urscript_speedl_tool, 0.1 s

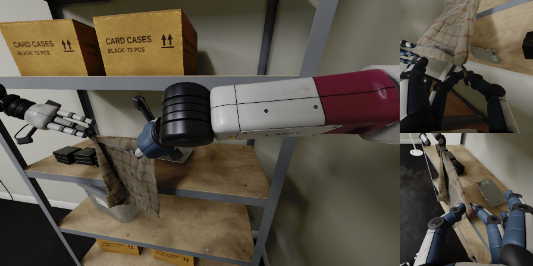R -141 174 332, -53 53 66, 62 -29 73, 0, tips 0 -9 146, 23 78 145, 0 8 148, -23 78 145. L -396 174 440, 77 56 30, -58 44 69, 0, tips 0 7 144, 23 -78 145, 0 -6 149, -23 -77 145. Camera 1363, 0 38 93, 100 0 0

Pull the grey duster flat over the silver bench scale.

speedl(in_tool([0.000, 0.000, 0.000, 0.00, 0.00, 0.00]), a=5) # right
rq_move(255) # right
set_thumb([0.000, 0.000, 0.000]) # right
set_index([0.000, 0.000, 0.000]) # right
set_middle([0.000, 0.000, 0.000]) # right
set_ring([0.000, 0.000, 0.000]) # right
speedl(in_tool([0.000, 0.000, 0.000, 0.00, 0.00, 0.00]), a=5) # left
rq_move(255) # left
set_thumb([0.000, 0.000, 0.000]) # left
set_index([0.000, 0.000, 0.000]) # left
set_middle([0.000, 0.000, 0.000]) # left
set_ring([0.000, 0.000, 0.000]) # left
